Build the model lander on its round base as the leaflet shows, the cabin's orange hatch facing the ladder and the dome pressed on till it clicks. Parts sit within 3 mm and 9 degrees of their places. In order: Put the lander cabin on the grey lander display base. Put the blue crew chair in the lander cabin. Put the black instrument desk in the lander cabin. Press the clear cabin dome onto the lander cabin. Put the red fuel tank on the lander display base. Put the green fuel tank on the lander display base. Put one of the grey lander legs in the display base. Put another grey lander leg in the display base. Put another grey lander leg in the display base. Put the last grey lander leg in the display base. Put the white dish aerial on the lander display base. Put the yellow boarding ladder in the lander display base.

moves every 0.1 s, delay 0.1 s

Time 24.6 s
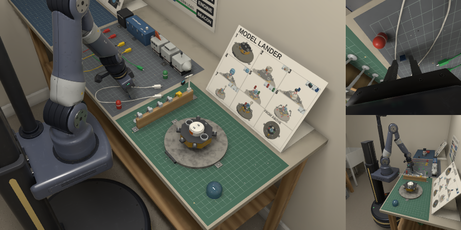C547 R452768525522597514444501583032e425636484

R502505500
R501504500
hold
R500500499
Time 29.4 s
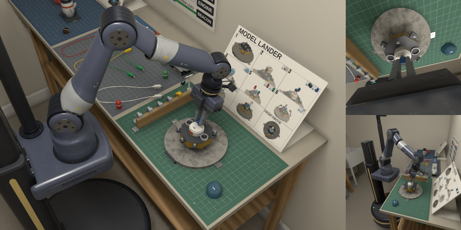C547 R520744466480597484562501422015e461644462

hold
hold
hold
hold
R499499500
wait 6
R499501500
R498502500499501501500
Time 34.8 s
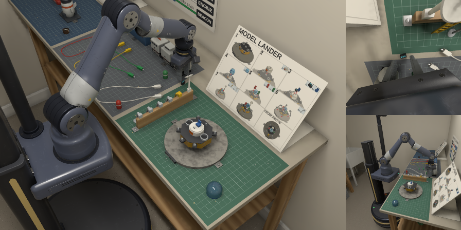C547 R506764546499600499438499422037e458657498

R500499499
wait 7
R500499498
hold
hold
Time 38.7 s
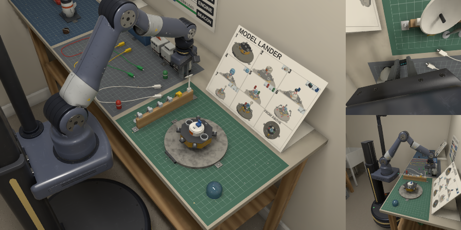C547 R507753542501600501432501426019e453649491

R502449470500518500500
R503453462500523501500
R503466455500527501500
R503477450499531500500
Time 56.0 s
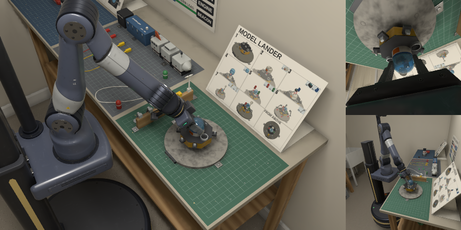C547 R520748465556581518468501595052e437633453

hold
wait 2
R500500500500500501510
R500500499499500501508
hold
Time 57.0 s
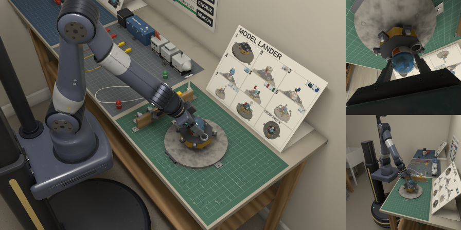C547 R519748465555582518468501595060e435632453

R481473494
R478471497500499500500
R475477508497493502500
R472487521494485504500
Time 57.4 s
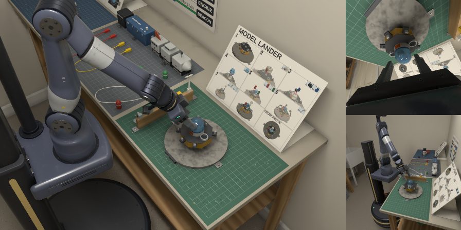C547 R509736465553582518464502593060e417629453

R471500535491477505500
R470511545490472506479
R469515547489470506500
R468515542488469505500
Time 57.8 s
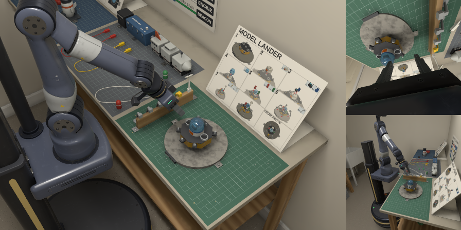C547 R498737479541588522436511576054e413629453

R465514537487468504500
R464513532488469504500
R463513530488469504500
R463513528488470503500
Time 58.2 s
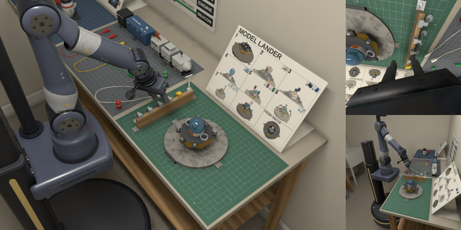C547 R480744495525595519407518531039e414629454

R464511525489469503500
R465510521489469502500
R466509517488470500500
R467508513488469499500
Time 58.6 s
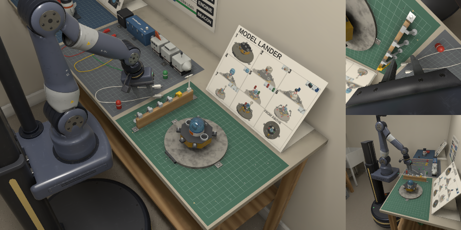C547 R467748503518598512402519490039e415629457

R468507511488469499500
R468506508487470499500
R470505507487470498500
R472504506488470498500
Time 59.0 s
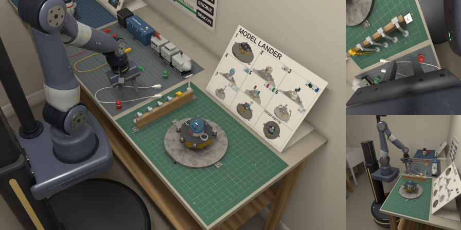C547 R453751507519598500418516444039e414629460

R473504505488470497500
R476503504488470496500
R480504503489472495500
R484507502490475496500
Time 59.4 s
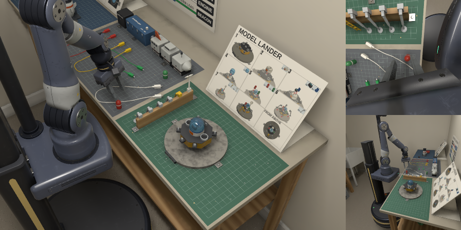C547 R442752509527596493452507412039e413630464

R491514500493484497500
R498517499496492499500
R501511499
R501504499500499500500
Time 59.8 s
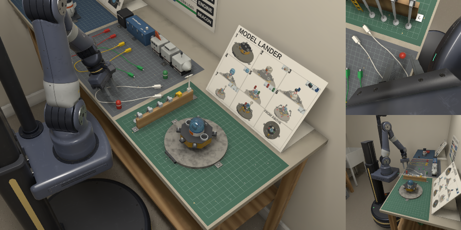C547 R438758509533594490472500404039e413631472

R500500499
hold
hold
hold
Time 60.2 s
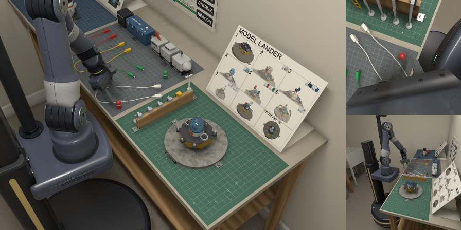C547 R439758509533594491472500404039e413631472

R501500499
hold
R501499499
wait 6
R503508500
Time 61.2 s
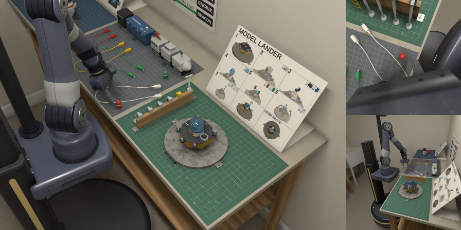C547 R439758509533594490472500404039e413631472

R506516500500501500500
R506518499
R506518499
R506516499
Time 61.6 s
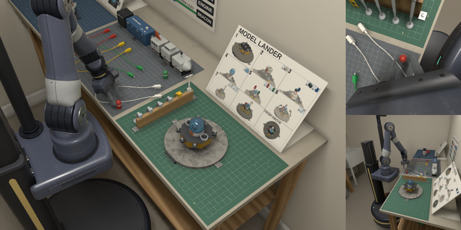C547 R441764509533594490471500404039e416634481

R505513498
R503507498
hold
hold
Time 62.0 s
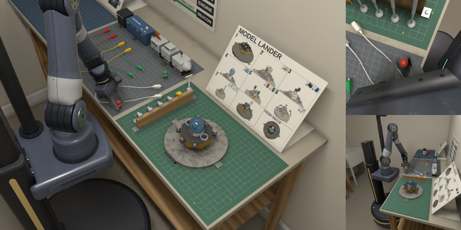C547 R443769509533594490471500404039e417635486

hold
hold
R500499499501500501461
hold
R500500499500500500500
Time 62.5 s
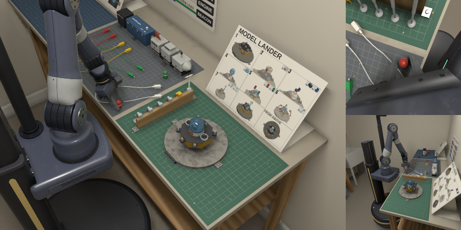C547 R442769509532594491471501404028e417635485

hold
hold
hold
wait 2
R501489499
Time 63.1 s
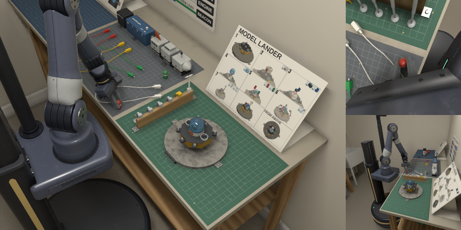C547 R442769509533594490471500404019e417635485

R505477497500501500500
R516468491500503500500
R527466484500505500500
R536466479500506500500
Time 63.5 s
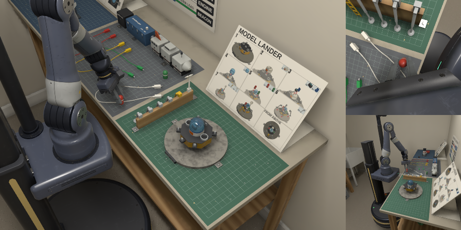C547 R449757506532594489468500405019e416631469

R540468477500507500500
R544471475499508500500
R547476474499509500500
R549484473499509499500
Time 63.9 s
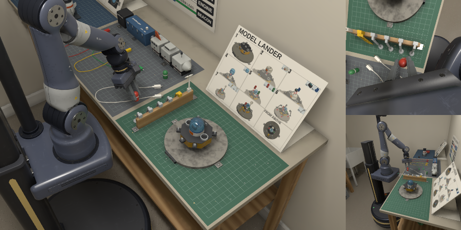C547 R468745496529595486457500410019e414629458

R549490472499509499500
R549495472499509499500
R550499471499509499500
R552501471499509499500
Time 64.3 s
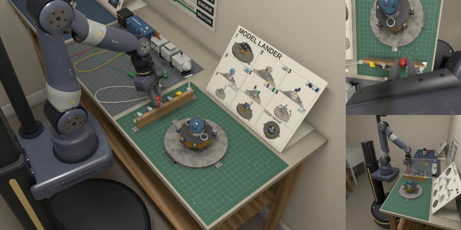C547 R489742485527594482445500416019e422630460

R551501471499509499500
R548503473499508499500
R541506477499507499500
R527512484499505499500
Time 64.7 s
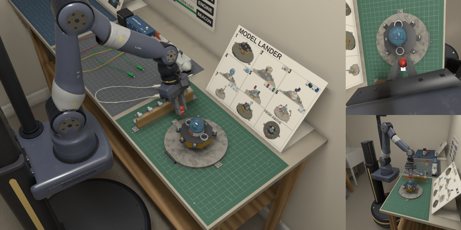C547 R509743474525594478435499424019e436633463

R512516493
R504511498
R501505499500501499500
hold
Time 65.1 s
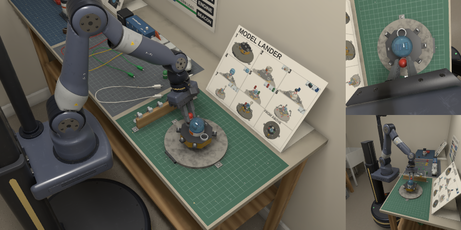C547 R513747472526594476433499425019e441635464

R499500500500500500500
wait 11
R499500500
R499502500
R499504500
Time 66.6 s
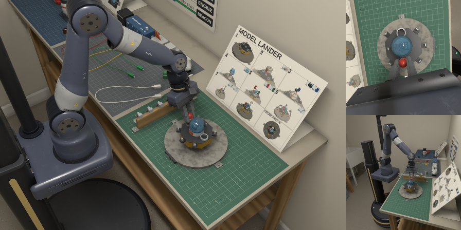C547 R513748472526594476433499425019e441635464

R499505500
R499505500
R500506500
R499506499
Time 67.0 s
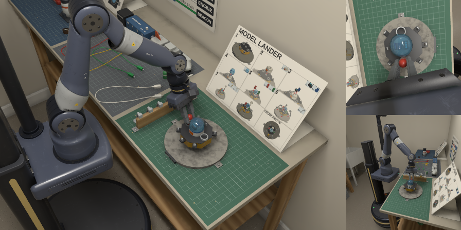C547 R513750473526594476433499425019e442636465

R499506499
R499505499
R499507499500500500500
R500500500
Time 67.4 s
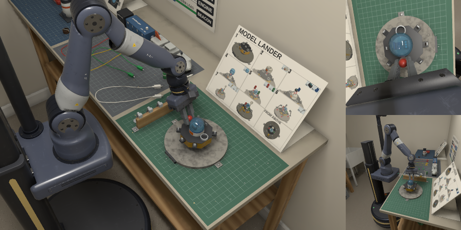C547 R513751473527594477434500425019e443636465

hold
R500500499
hold
hold
hold
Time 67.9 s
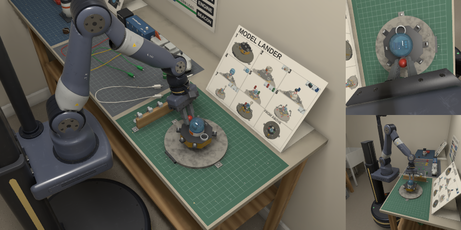C547 R513751473526594477434500425019e443636465

R499500499500500500510
R499500499500500500509
hold
hold
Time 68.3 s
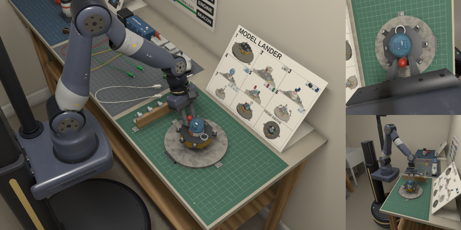C547 R512751472526594477434500425028e443636465

R500499500
R498491502
R495480505
R491471509500498500500
R489468513500497501500
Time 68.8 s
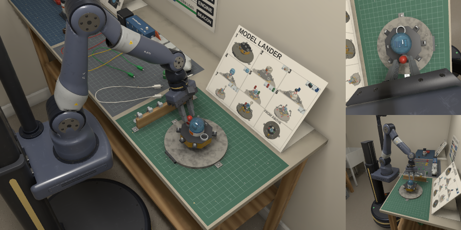C547 R510744475526594477434500425028e437633464

R487478527501489502500
R484495544502478504511
R482506556502470506500
R482511559502467505500
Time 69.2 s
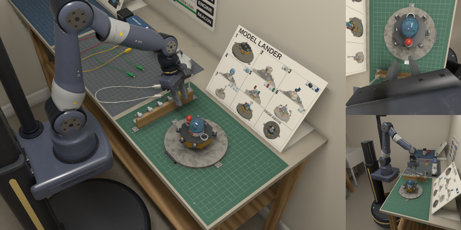C547 R503740492526595486459498409039e431632465

R483513558502467503500
R482514559503467503500
R483513558503467501500
R483513560503466500500
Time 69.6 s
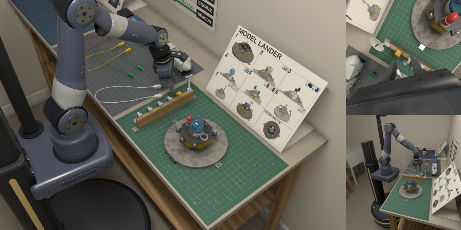C547 R495745517526597501507499400039e433634473

R483513560503466498500
R483514559503467497500
R484515556503469496500
R485517552502471496500
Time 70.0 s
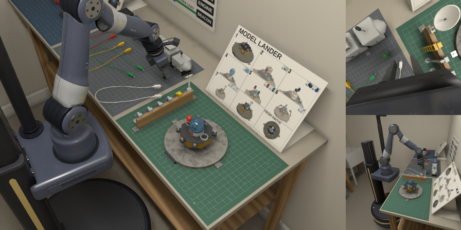C547 R487751542526595517553501415039e434638483

R491519538502479496500
R498520520502490498500
R501515508501496499500
R501506502
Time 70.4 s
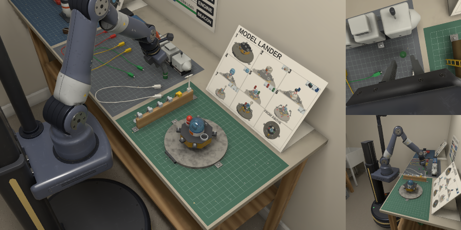C547 R484759553525594523569499427039e437642492

hold
hold
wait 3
R500499498
hold
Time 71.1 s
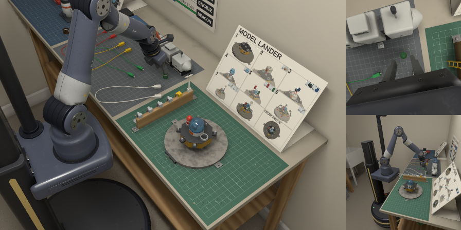C547 R484759553525594523569500428039e437642492

hold
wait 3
R502506501
R505513503
R506517503
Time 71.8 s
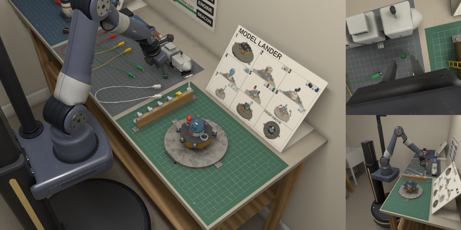C547 R485761554525594523569500428039e439644494

R505516503501500501500
R504514503
R504511502
R502506500
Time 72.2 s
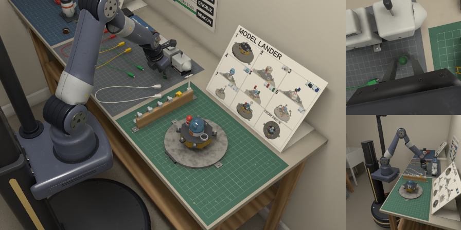C547 R487768556524594524569501427039e443648498

hold
hold
hold
R500499499500500499461
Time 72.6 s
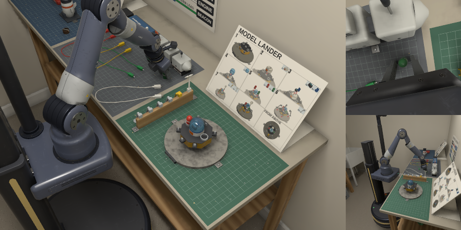C547 R488769556524594524569501427039e443648498

hold
R499499499500500500500
hold
hold
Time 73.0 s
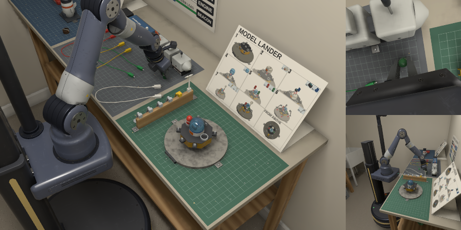C547 R487769556525594524569500428019e443648498

hold
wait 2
R501488499
R502475496500502501500
R504463487500506502500
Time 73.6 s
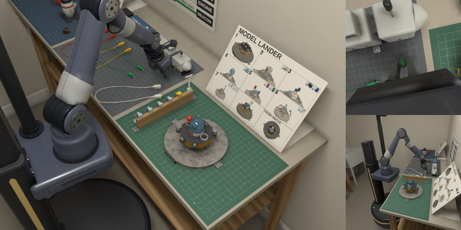C547 R488764555524594523568501427019e441646496

R507457477500510502500
R510453470499513503500
R512452466499515504500
R512453466499516503500
